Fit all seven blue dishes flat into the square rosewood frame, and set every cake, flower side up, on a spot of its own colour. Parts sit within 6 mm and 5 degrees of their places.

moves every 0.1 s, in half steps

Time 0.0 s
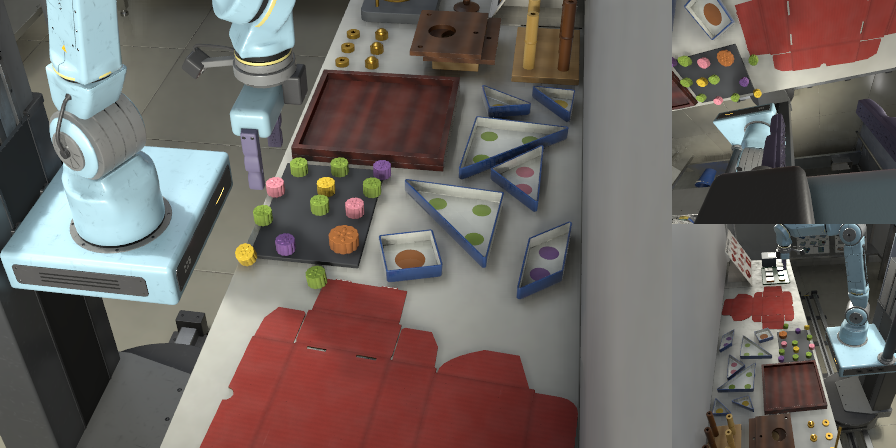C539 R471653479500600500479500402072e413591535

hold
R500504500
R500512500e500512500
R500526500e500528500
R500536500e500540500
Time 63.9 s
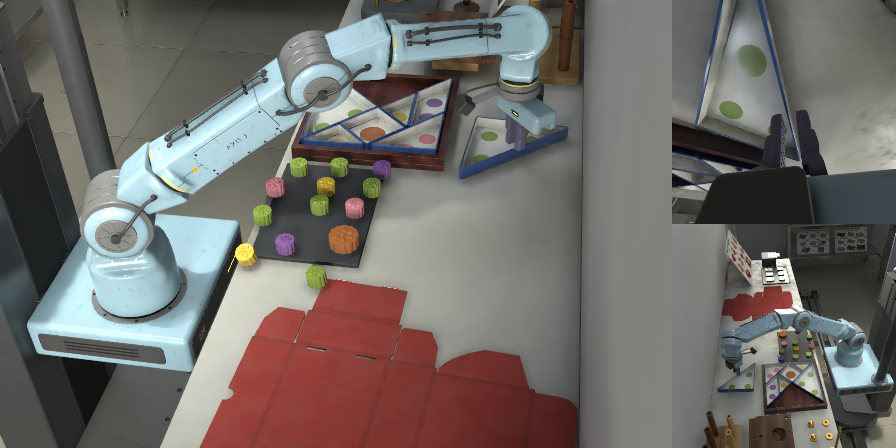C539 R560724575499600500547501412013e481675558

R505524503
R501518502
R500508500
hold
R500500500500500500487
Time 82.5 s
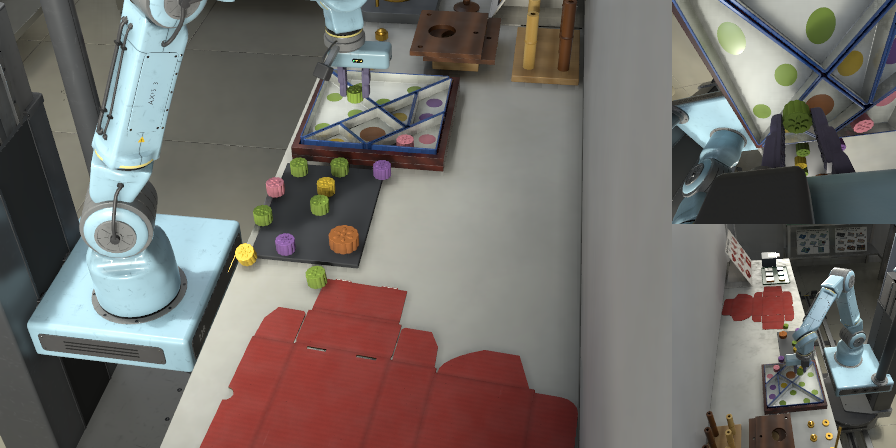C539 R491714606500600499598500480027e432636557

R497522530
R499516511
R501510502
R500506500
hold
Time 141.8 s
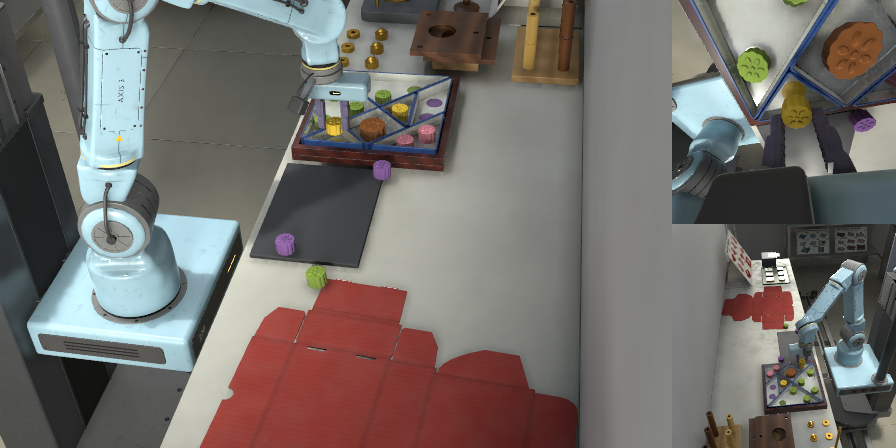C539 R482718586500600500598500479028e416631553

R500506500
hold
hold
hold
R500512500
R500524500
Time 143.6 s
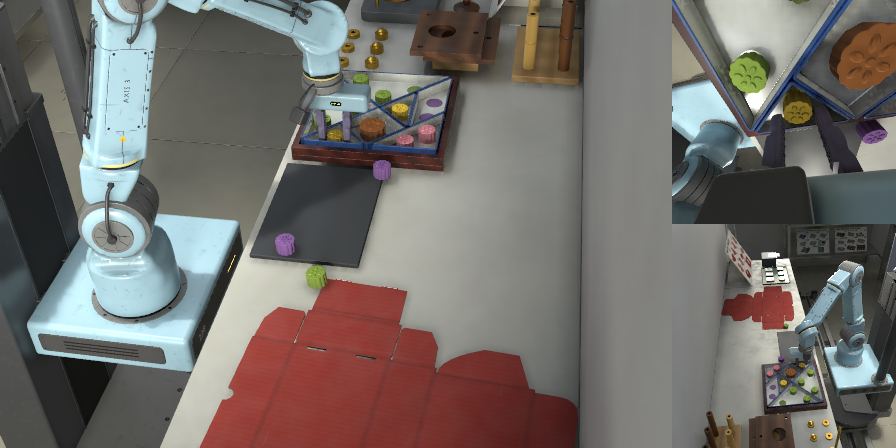C539 R481721586499600499598501479034e419632553

R493444477
R483458449
R475482418
R468496397
R466498389
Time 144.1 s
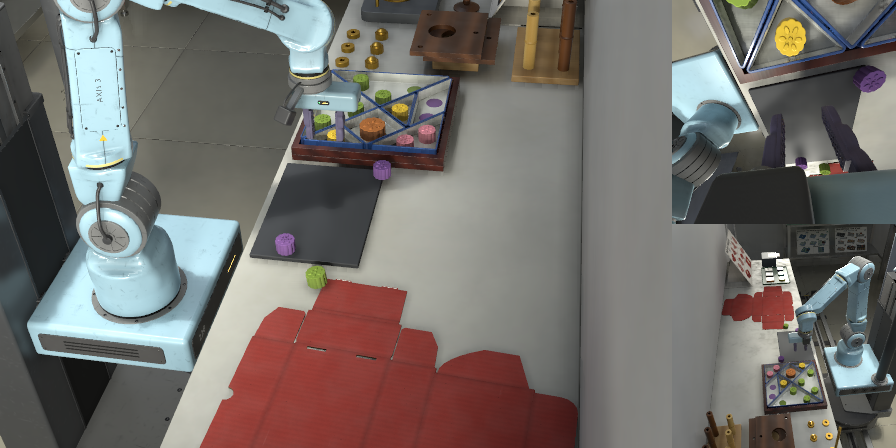C539 R476713569499600500598501479038e404629552

R465500387499498498500
R463500388
R463500386
R464500385
R466500389
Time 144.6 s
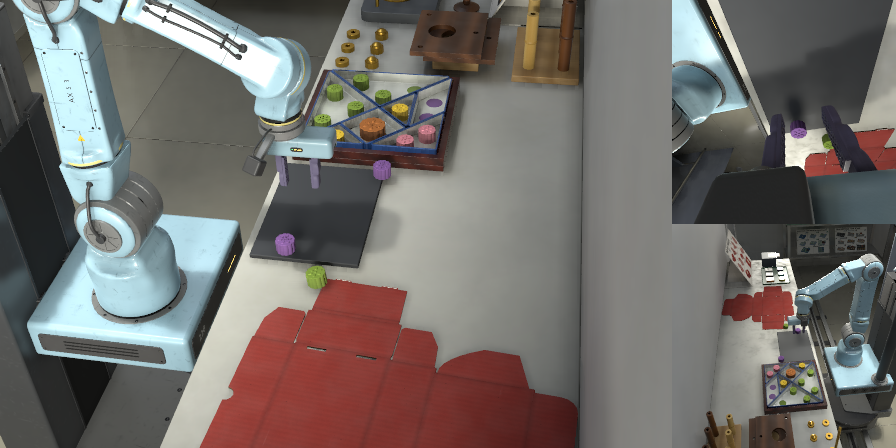C539 R467713538500600500598500480038e394629552

R466502395
R474516420
R484530444
R493530471
R497522490
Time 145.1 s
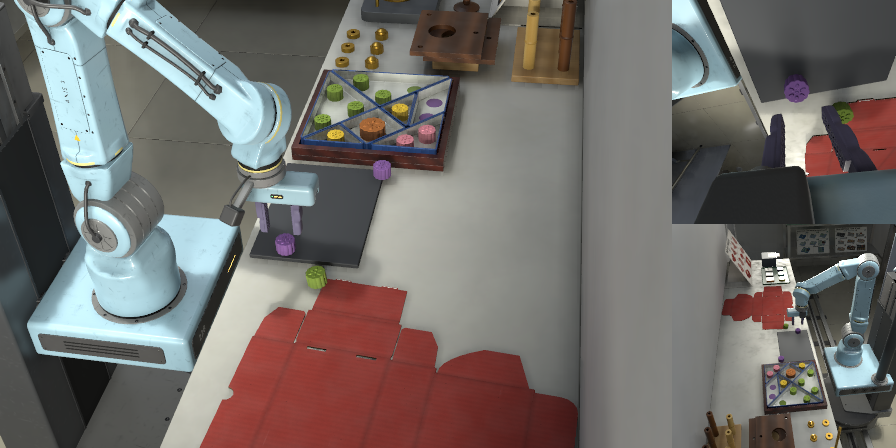C539 R461718518500600500598500480038e396629549

R500512500
R500506500
hold
hold
hold
R502508508500494500500
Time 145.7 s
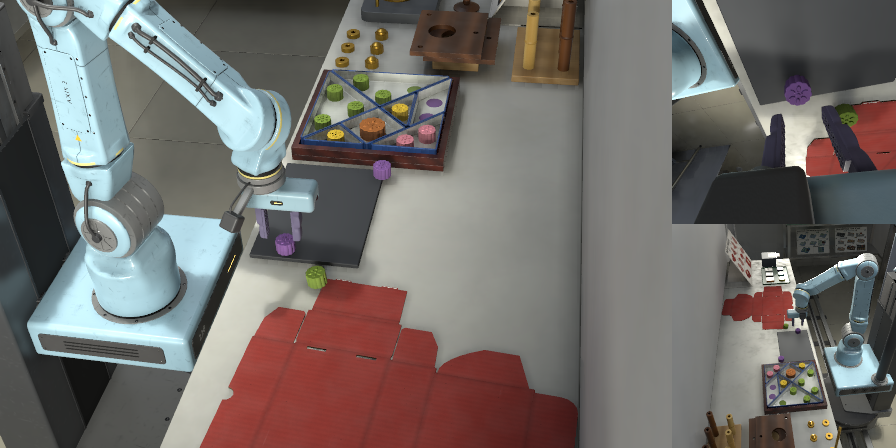C539 R461720518500600500598500480038e397629549

R505518515500490500500
R504528513500492500500
R503532510500494500500
R506524504
R506512500
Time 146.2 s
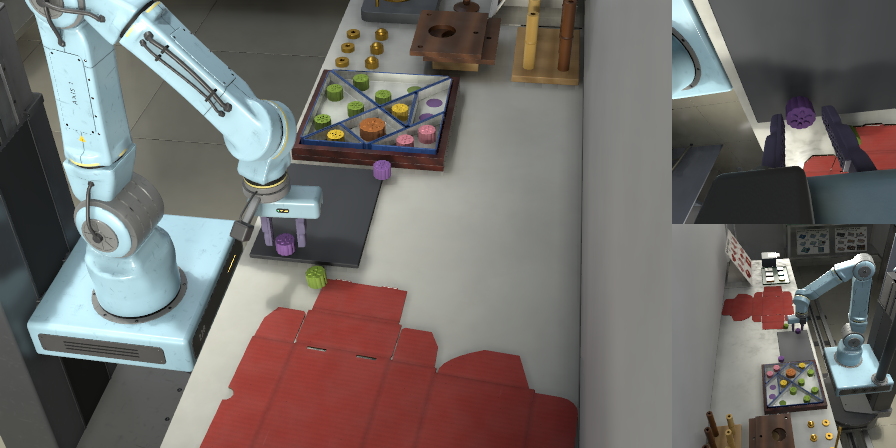C539 R462726521500600500599500486038e400629548

R506504498
hold
R500500500
R500500500500500500489
hold
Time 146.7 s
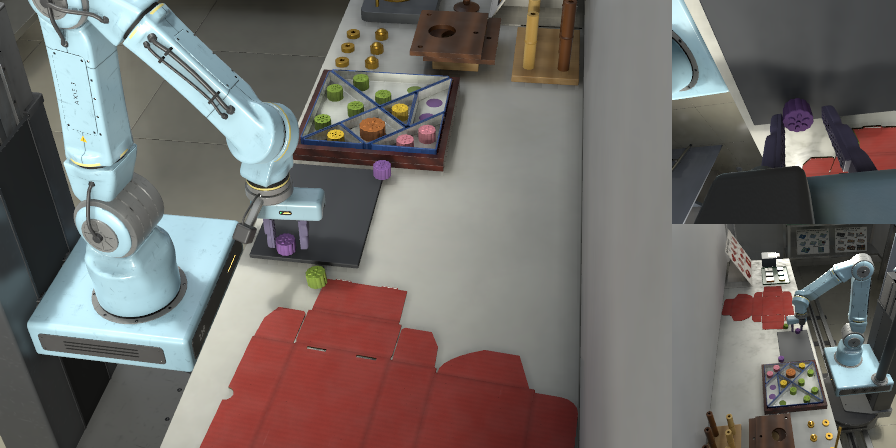C539 R463727521500600500599500486038e401629547

hold
hold
hold
hold
R498486501
R501468502
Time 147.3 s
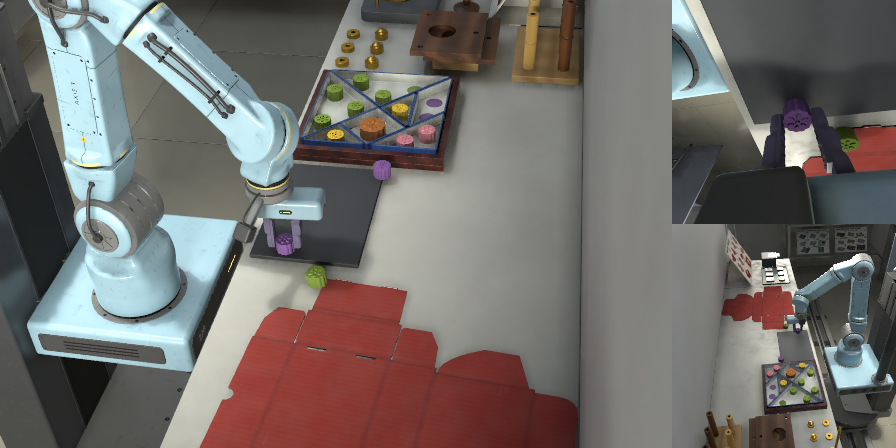C539 R463726521500600500599500486028e401629548

R507444508500498500500
R517430520500492500500
R536446545500484500500
R557472572500476500500
R571490588501468502500
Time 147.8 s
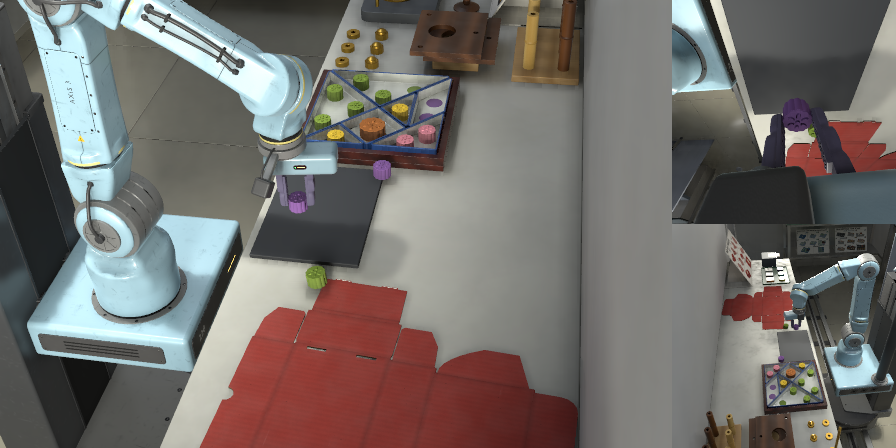C539 R468712528500600499600500495028e398629549

R575498595500466500500
R576502597502466499500
R577500599502466499500
R576502597500466500500
R576502597500466500500e581516497
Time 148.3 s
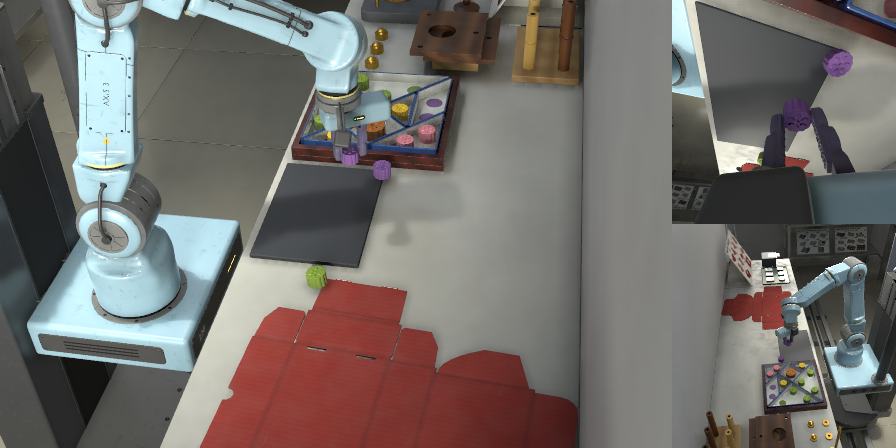C539 R491711557500600499595501530028e416631549

R575502595502466499500e584520500
R577502593502466499500
R576502597502466499500
R577502593502468499500
R575500593499468498500
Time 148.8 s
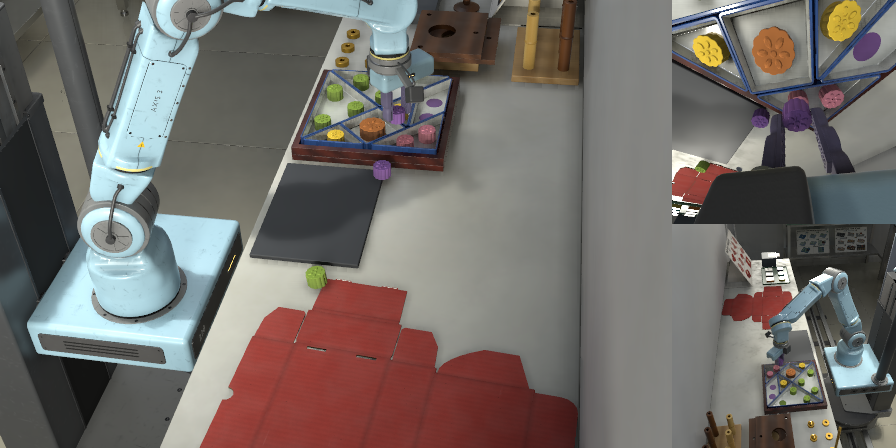C539 R511712584500600500581500559028e440639552

R568504585499470498500
R555516570502474499500
R539528548502482499500
R521526525500490500500
R507522508
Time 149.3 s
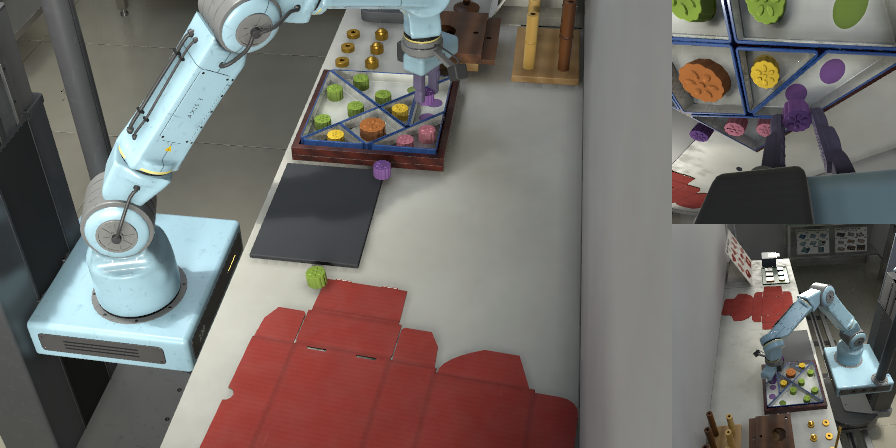C539 R524716601500600500567500574028e456649560

R502512499
R500506500
R500502500
hold
hold
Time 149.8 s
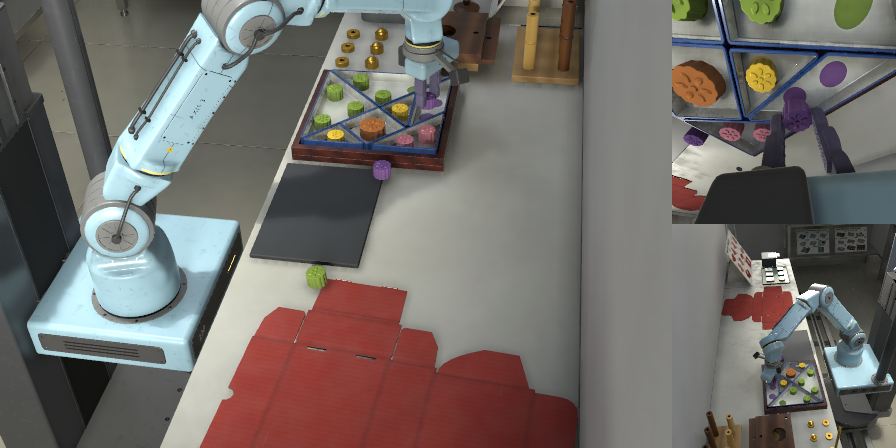C539 R524718601500600500567500574028e457649560

R500512500499500498500
R502524499
R502530499
R500528500
R500518500
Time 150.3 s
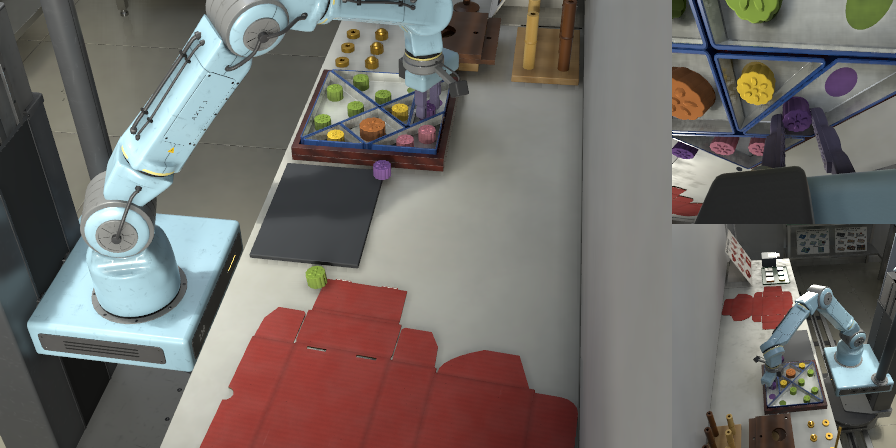C539 R525724601500600499567500574028e458650560

R500508500500500500506
hold
hold
hold
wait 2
R499486498
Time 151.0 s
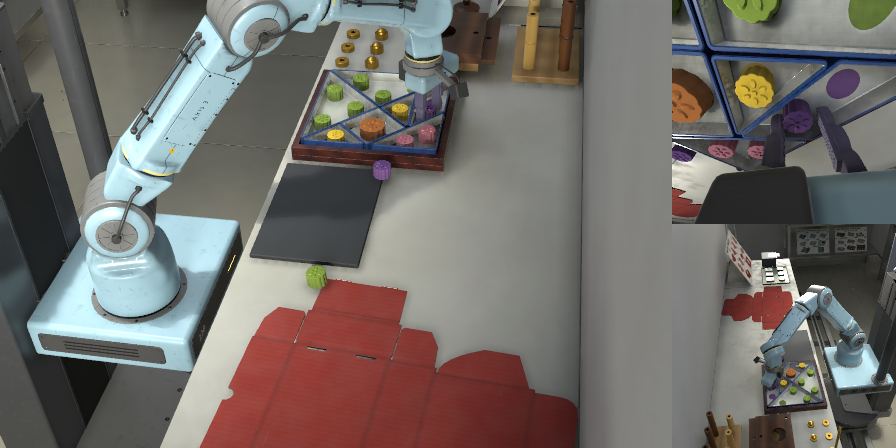C539 R525725601500600500567500574034e458650560

R496470495500500500505
R492452490500502500500
R487444479500506500500
R473460450500514500500
R457484421500520500500
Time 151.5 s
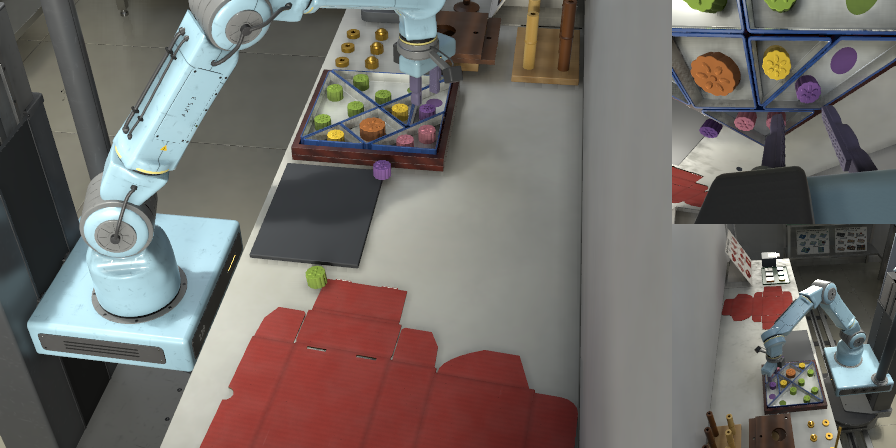C539 R521714594501600500571500571039e451645556

R446496406500526500500
R442498399500528500500
R444498399501528502500
R445502404501526502500
R456514424500520500500
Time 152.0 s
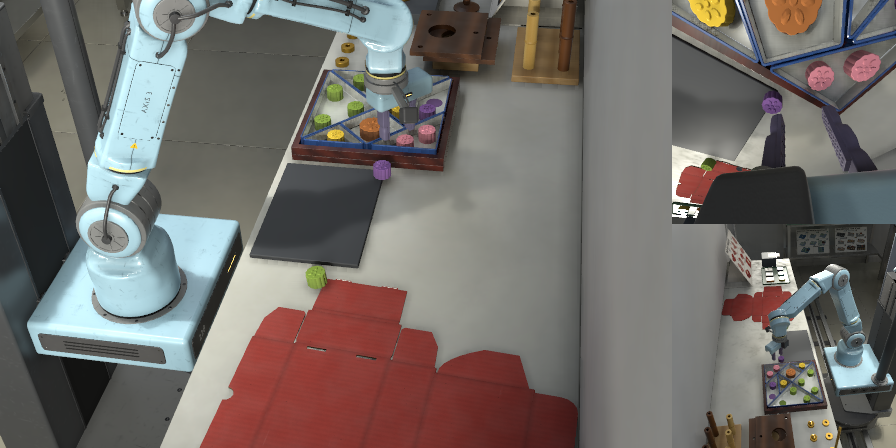C539 R506713567500600500586500550039e432635548

R471526449500514500500
R485528473498508501500
R495522491
R499514498
hold
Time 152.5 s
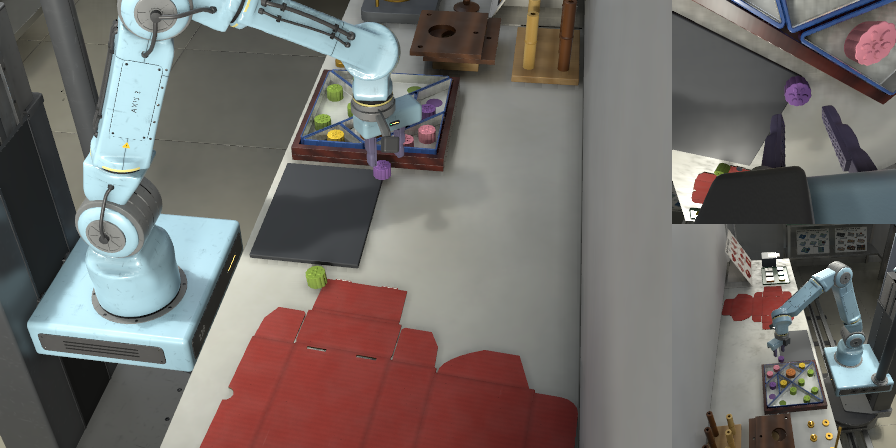C539 R502719560500600499590500544039e429634546

R500502500
hold
hold
hold
R497506509501502502500
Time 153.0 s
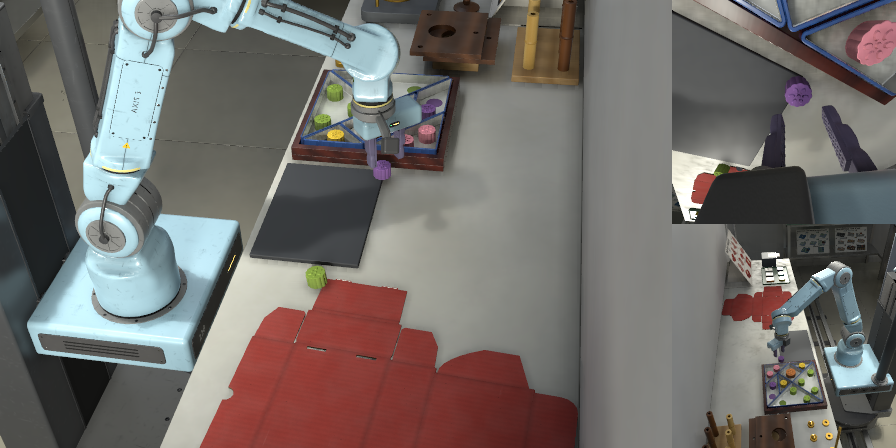C539 R502720560500600499590500544039e430634546

R493516517
R493528517500502500500
R495532510500504500500
R502524508
R506512504
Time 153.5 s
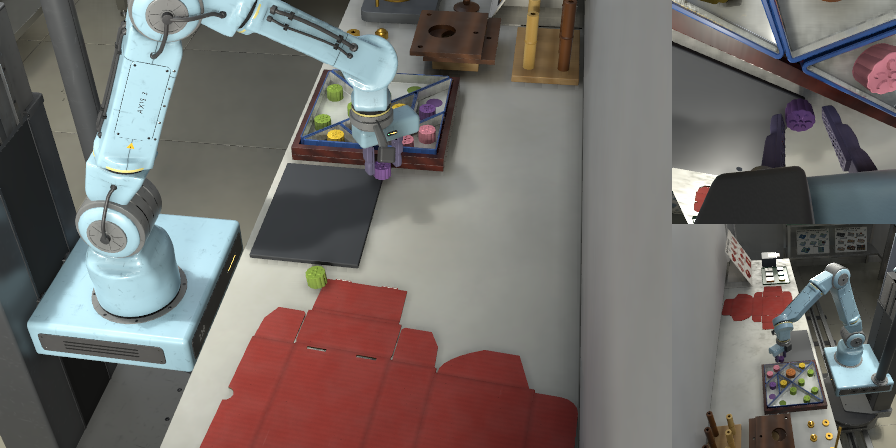C539 R501726564499600500591501542039e432635547

R505506503
hold
hold
R500498500500500500489
hold
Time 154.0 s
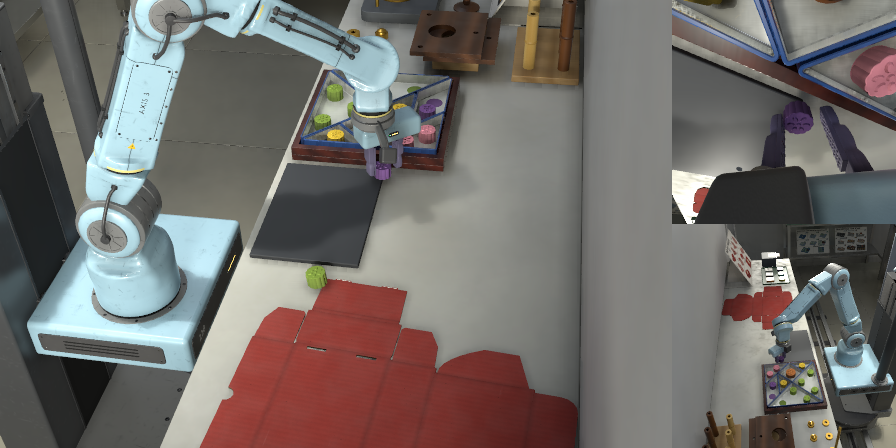C539 R501727564499600500591501542032e433636547

hold
hold
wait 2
R500488500
R500472500
R504448507500498500500
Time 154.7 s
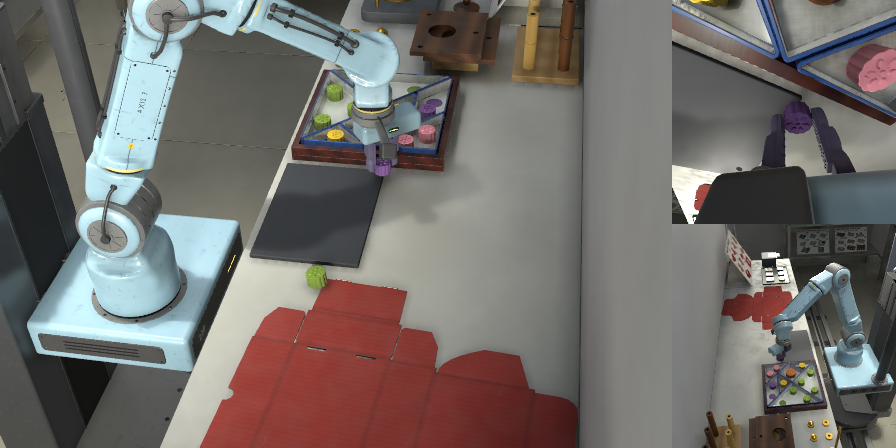C539 R502724564499600500591501542028e432635547

R510438518500494500500
R526452546500488500500
R541474573500484500500
R553490590500480500500
R555498596500476500500
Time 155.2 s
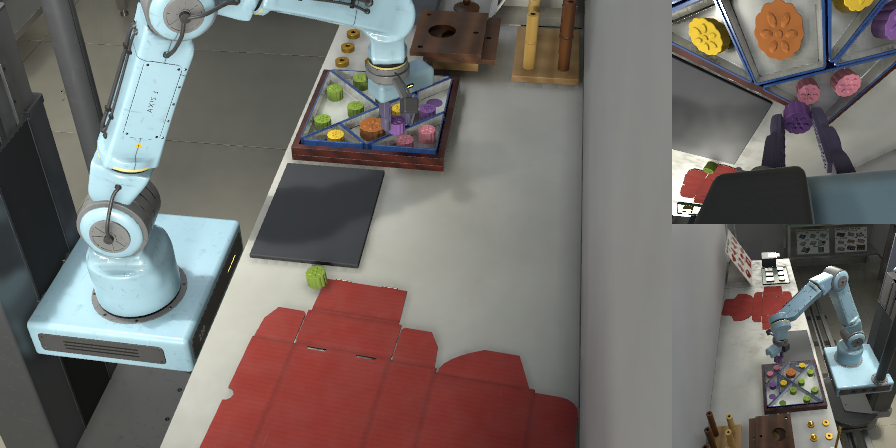C539 R510713579500600499585500553028e438638550

R556502601500476500500
R555502598502476499500
R554500594502478499500
R550502589500480500500
R538512572499484498500
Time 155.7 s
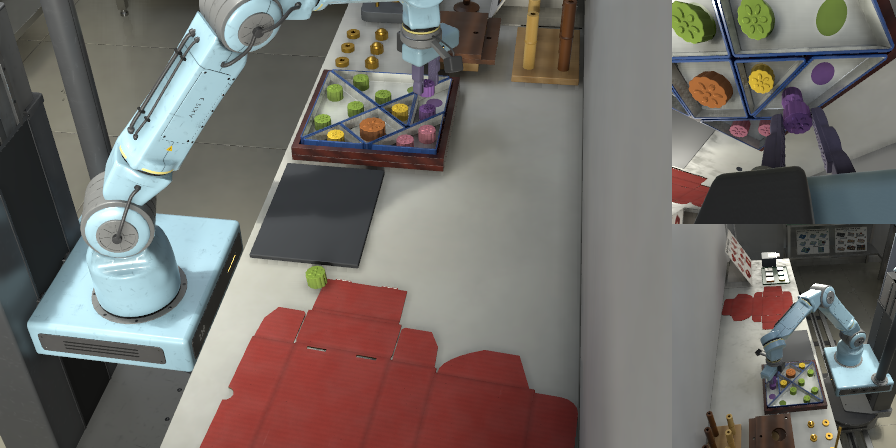C539 R525713606499600500571501570028e457650562

R528520548499488498500
R516520524
R505518509502498499500
R500512500
R500506500
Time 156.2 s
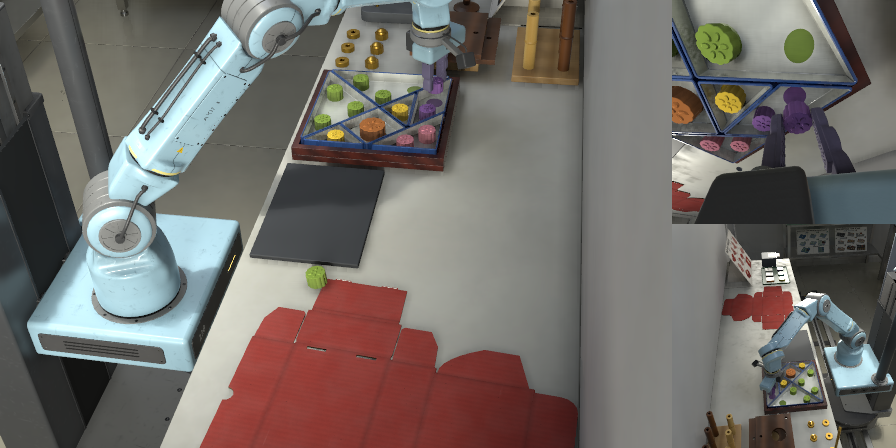C539 R529718613500600500567500574028e463655566

hold
hold
hold
R500512500
R500524500498500501500
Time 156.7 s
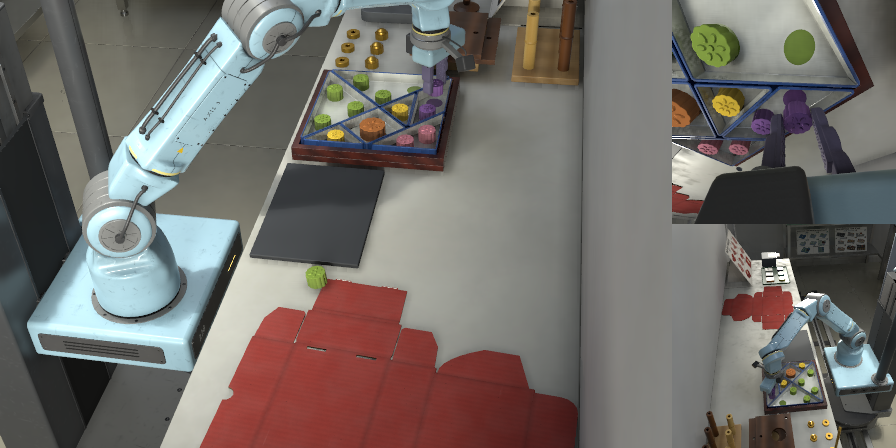C539 R528719613500600500567500574028e463655566

R500530500
R500528500
R500516500
R500506500500500500505
hold
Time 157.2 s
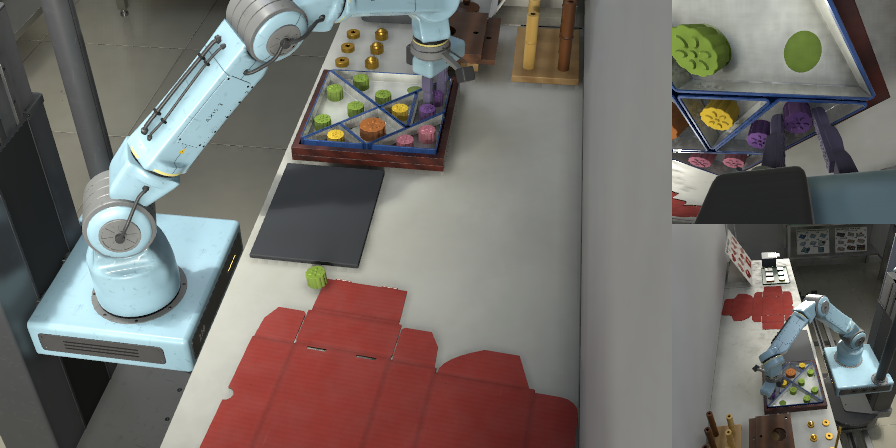C539 R529724613500600499567501574032e464657567

hold
hold
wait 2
R497486499
R496470495500500500505
R494450489
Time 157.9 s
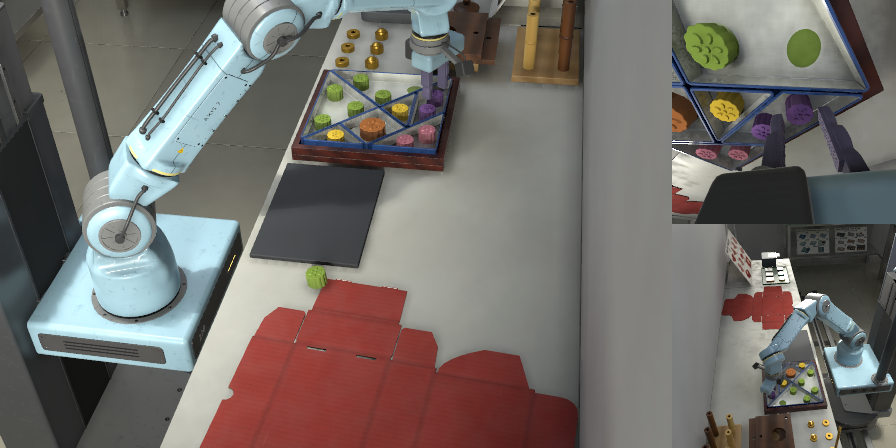C539 R528721612500600499567501574035e463656566

R491438478500504500500
R475454449500510500500
R462480422500514500500
R452494404500518500500
R447498395500520500500
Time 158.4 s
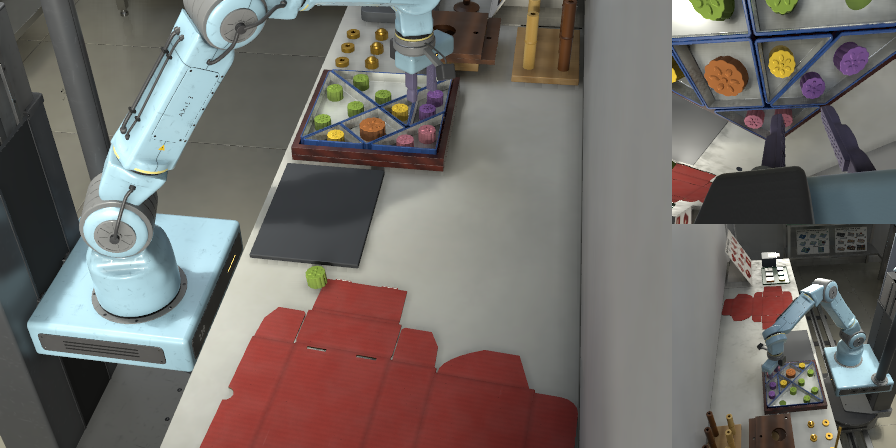C539 R520712596500600499574500567038e451645557

R445498392500520500500
R448498393500520500500
R445498390500522500500
R446500393500520500500
R448500393501520502500
